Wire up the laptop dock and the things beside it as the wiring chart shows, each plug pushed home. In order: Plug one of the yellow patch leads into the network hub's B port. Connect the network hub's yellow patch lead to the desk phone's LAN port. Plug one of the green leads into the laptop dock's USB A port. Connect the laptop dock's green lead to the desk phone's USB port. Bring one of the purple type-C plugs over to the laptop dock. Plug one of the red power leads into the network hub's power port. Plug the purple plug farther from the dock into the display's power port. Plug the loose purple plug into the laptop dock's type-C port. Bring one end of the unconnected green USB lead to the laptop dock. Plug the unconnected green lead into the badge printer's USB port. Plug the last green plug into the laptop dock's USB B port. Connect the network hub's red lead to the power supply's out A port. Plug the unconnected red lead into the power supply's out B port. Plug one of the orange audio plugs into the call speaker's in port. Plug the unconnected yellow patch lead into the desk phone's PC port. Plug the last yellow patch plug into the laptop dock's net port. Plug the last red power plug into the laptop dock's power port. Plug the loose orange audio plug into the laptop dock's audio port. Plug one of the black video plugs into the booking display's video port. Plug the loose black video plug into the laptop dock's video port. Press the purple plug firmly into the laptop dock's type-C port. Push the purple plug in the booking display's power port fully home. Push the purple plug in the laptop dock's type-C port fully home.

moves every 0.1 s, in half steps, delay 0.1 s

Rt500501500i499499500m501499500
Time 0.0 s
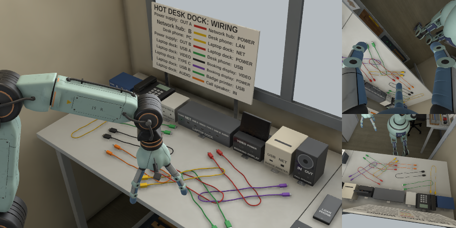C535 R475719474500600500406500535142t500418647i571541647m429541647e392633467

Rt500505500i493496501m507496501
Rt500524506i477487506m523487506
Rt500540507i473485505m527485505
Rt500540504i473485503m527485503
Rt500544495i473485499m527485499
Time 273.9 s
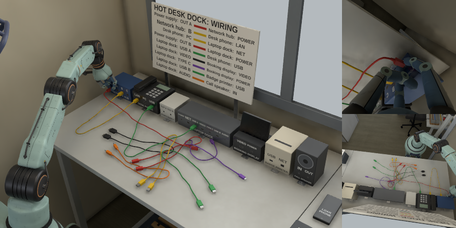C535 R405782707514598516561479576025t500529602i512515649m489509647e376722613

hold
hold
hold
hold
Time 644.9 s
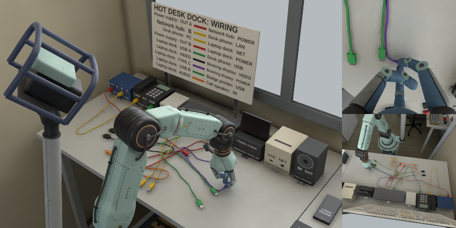C535 R529784538505600502599495516017t500529602i507502644m489509647e463682492

R487508498498486501500
R496508500
hold
hold
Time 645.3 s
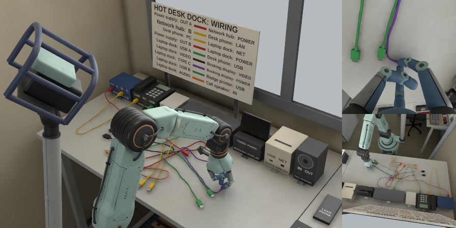C535 R526785538505600501596495527017t500528602i507502644m489509647e462681491

hold
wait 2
R499502498
R499506498
R500510500
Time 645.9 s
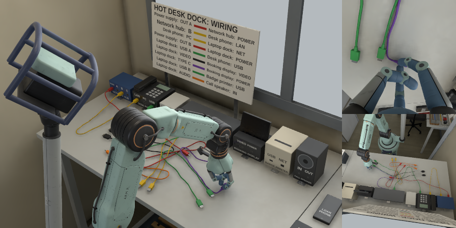C535 R526785538505600501596495527017t500529602i507502644m489509647e462681491

R501510502
R500508500
R500500500
hold
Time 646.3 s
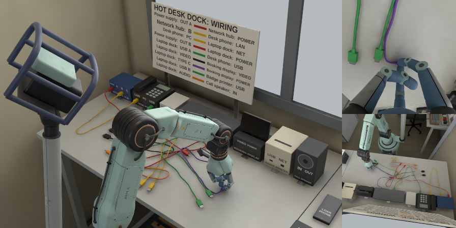C535 R526787538505600501596495527017t500528602i507501644m490510647e463682492

hold
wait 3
Ri502501501m498500500
Ri512507500m494504500
Ri511506499m491505500
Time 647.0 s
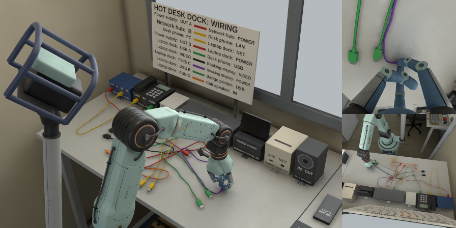C535 R526787538505600501596495527017t500529602i506501644m489510647e463682492

Ri513508500m495503500
Ri505504502m499499500
Ri500502503m501496500
hold
